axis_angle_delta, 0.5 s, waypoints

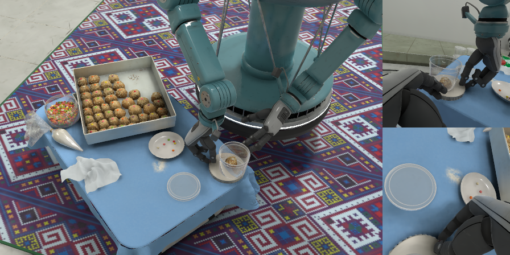R 426 -90 20, 3 45 -89, -6 -89 -46, 0, tips 15 38 125, 16 56 125, 7 44 71. L 318 -14 39, 12 -77 -63, -99 -15 0, 92, tips 15 7 124, 21 -100 125, 4 -100 125. Camera 1102 39 851, -67 -18 -72, -28 96 2

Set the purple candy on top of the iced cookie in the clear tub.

right position: -0.1 0.0 0.4; rotation: -0.36 -0.77 0.52 0.4; thumb: 0.0 0.1 -0.1; index: 0.0 0.0 -0.1; middle: 0.0 0.0 0.1
left gripper: 9.2; thumb: 0.0 0.0 0.0; index: 0.0 0.0 0.0; middle: 0.0 0.0 0.0
